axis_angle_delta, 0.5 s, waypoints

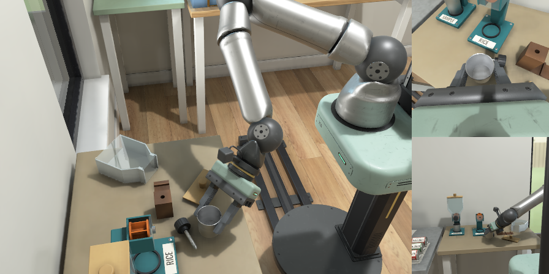R 505 233 62, 64 42 -65, 55 -83 0, 52. Camera 589 720 752, -12 -73 -67, -98 17 -1

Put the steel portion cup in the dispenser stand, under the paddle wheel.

position: 6.6 4.2 0.9; rotation: -0.01 0.01 -1.00 30.0; gripper: 4.0
